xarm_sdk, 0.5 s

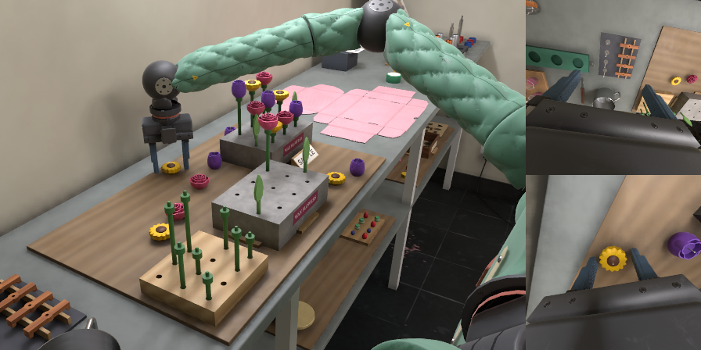R 887 -112 29, 0 0 -100, -65 -76 1, 60. L 766 418 280, 0 0 -100, 0 -100 0, 110. Camera 102 621 565, 51 -72 -47, -82 -58 0
right.set_servo_cartesian([886.8, -112.1, 29.3, 179.7, 0.1, -40.7])
right.set_gripper_position(461)
left.set_servo_cartesian([766.5, 417.9, 279.8, 180.0, 0.1, 0.0])
left.set_gripper_position(850)

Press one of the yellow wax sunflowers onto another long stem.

right.set_servo_cartesian([887.3, -112.0, 36.3, 180.1, 0.2, -40.7])
right.set_gripper_position(262)
left.set_servo_cartesian([766.6, 417.9, 279.7, 179.9, 0.1, 0.0])
